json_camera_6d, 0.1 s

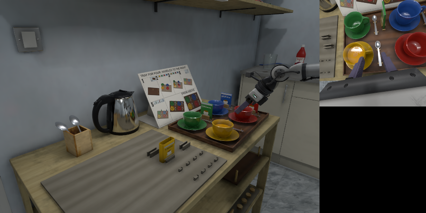R 364 11 929, -47 63 62, 60 -28 75, 50. Base. Camera 461, -1 -94 -34
{"arm": {"position": [0.364, 0.011, 0.929], "rotation": [-0.644, -0.724, 0.247, 0.602, -0.280, 0.748], "gripper": 0.050}, "base": [0.000, 0.000, 0.000]}

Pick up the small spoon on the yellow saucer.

{"arm": {"position": [0.386, 0.015, 0.928], "rotation": [-0.622, -0.717, 0.314, 0.659, -0.263, 0.705], "gripper": 0.050}, "base": [0.000, 0.000, 0.000]}
